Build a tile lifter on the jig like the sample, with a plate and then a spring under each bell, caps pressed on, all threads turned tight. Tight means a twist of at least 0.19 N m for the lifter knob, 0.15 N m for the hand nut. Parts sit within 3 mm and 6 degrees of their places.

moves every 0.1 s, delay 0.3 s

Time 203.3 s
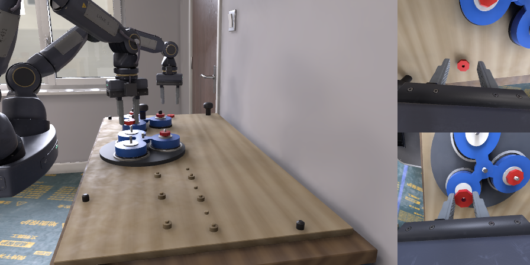C514 R449549485500600500589500546033e410455427 L467559615500600500400500498053e396480590

hold
hold
hold
hold
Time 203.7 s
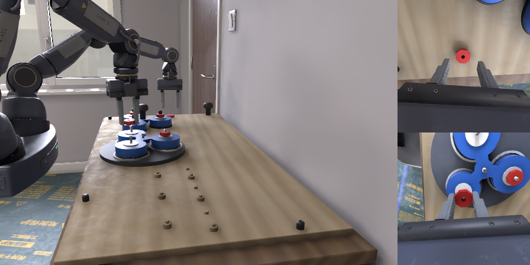C514 R449549485500600500589500546033e410455427 L467564620500600500400500495053e397483591

R499500498 L500499498
R499500497 L500498497
hold
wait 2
R501502497
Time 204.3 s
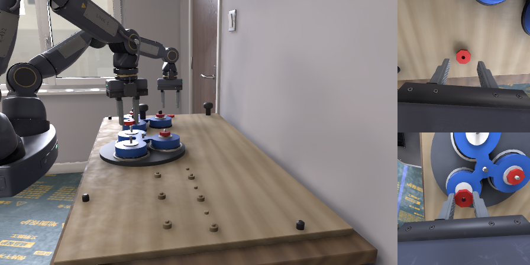C514 R449549485500600500589500546033e410455427 L467564619500600500400500495053e397483591

R502506495
R501508494
R501509494
R501508495
R500508497
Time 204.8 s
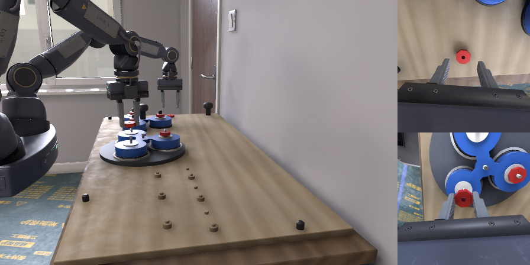C514 R449552483500600500589500546033e410455426 L467564619500600500400500495053e397483591

R500507498
R500506498
R499504499
R499504500
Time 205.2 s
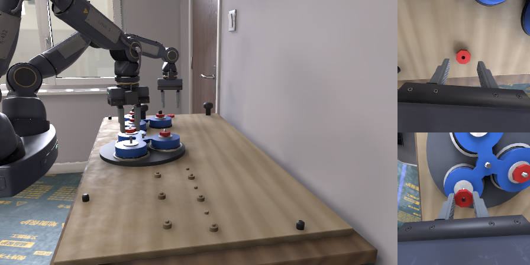C514 R450556482500600500589500546033e412456426 L467564619500600500400500495053e397483591

R499505500
R499506499
R499504499
hold
